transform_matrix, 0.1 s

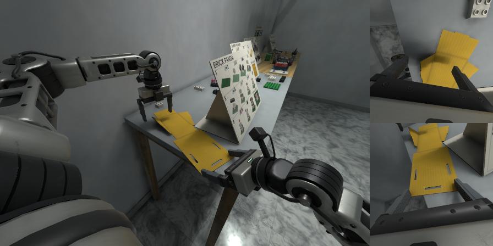R 374 127 18, 21 79 -58, 97 -25 0, 110. L 422 444 47, 1 -1 -100, 96 -29 2, 110. Base. Head 38 36. Camera 109 54 344, 64 50 -58, 61 -79 0
right matrix: 0.146 0.968 0.206 0.374 0.561 -0.252 0.788 0.127 0.815 0.001 -0.580 0.018; gripper: 0.110
left matrix: 0.292 0.956 0.014 0.422 0.957 -0.292 -0.006 0.444 -0.001 0.015 -1.000 0.047; gripper: 0.110
base: 0.000 0.000 0.000
head: 0.661 0.620

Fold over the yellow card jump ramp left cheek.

right matrix: 0.148 0.967 0.205 0.374 0.570 -0.253 0.781 0.126 0.808 0.001 -0.589 0.014
left matrix: 0.291 0.957 0.017 0.422 0.957 -0.291 -0.005 0.444 0.000 0.018 -1.000 0.045
